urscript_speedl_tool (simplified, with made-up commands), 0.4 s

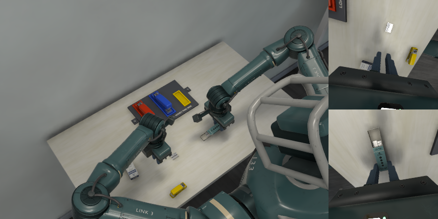R 197 1099 713, 15 98 12, -59 -1 81, 24. L -35 1054 551, 5 100 1, 62 -3 -78, 14. Base. Camera 1124, -1 81 58, 100 1 0

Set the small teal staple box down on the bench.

right: speedl(in_tool([-0.026, 0.001, 0.012, 0.00, 0.13, 0.00]), a=5)
right: rq_move(202)
left: speedl(in_tool([0.048, 0.005, 0.035, 0.04, -0.10, 0.09]), a=5)
left: rq_move(223)
set_base([0.000, 0.000, 0.000])
